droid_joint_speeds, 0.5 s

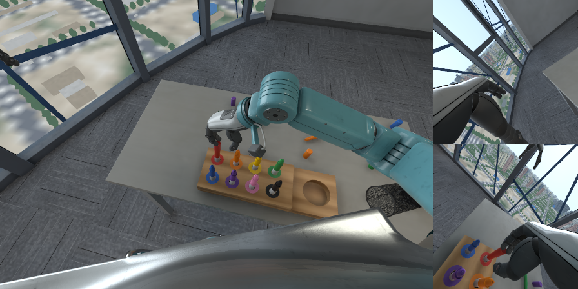R joints 44 36 -54 126 46 -80 17, 387 -80 164, -5 -6 -100, 62 78 -8, 31, tips 15 23 124, 21 69 125, 4 69 125. L joints 44 56 -12 97 60 -76 4, 559 410 308, 14 -3 -99, -98 17 -14, 96, tips 15 12 123, 21 -106 124, 4 -106 125. Torso joints 327. Base. Head -10 60. Camera 127 -12 616, 50 -9 -86, -18 -98 0

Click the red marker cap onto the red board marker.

[-0.01, 0.00, -0.01, -0.02, -0.02, 0.02, -0.01, 0.64, 0.000, 0.000, 0.000, -0.001, 0.005, 0.002, 0.002, 0.005, 0.002, 0.01, -0.01, -0.01, -0.01, 0.00, 0.00, 0.00, 0.00, 0.000, 0.000, 0.000, 0.000, 0.000, 0.000, 0.000, 0.000, 0.000, -0.001, 0.000, 0.000, 0.000, 0.00, 0.00]
